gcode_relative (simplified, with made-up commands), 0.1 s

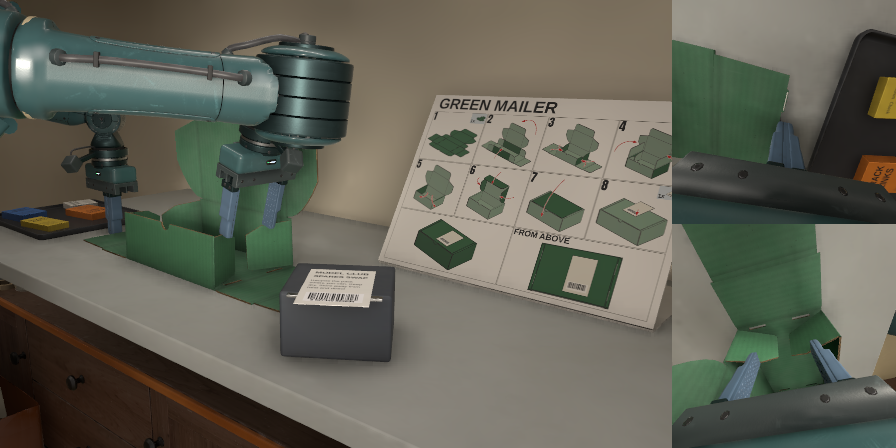R 482 -122 944, 0 27 -96, -100 3 0, 70. L 491 277 872, 0 0 -100, 3 100 0, 0. Base. Camera -121 -818 1159, 73 64 -23, 66 -75 0

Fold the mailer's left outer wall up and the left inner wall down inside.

T1 G91 G1 X0.0 Y0.0 Z0.0 A0.0 B0.0 C0.0 S69.8
T2 G91 G1 X0.0 Y-0.3 Z4.5
